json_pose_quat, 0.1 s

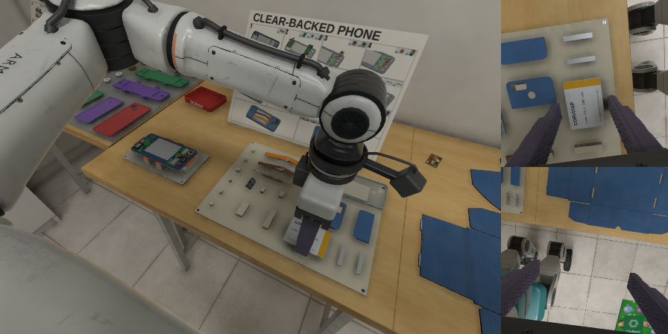R 279 -304 1199, 0 0 -100, 0 -100 0, 128. L 391 48 888, 0 0 -100, -100 0 0, 68. Base. Head 28 46. Camera 141 38 1286, 61 33 -72, 47 -88 0
{"right": {"position": [0.279, -0.304, 1.199], "rotation": [0.000, 1.000, 0.000, 0.000], "gripper": 0.128}, "left": {"position": [0.391, 0.048, 0.888], "rotation": [0.001, -0.709, 0.705, 0.000], "gripper": 0.068}, "base": [0.000, 0.000, 0.000], "head": [0.489, 0.801]}

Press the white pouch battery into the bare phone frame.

{"left": {"position": [0.391, 0.048, 0.880], "rotation": [0.001, -0.710, 0.704, -0.001]}}
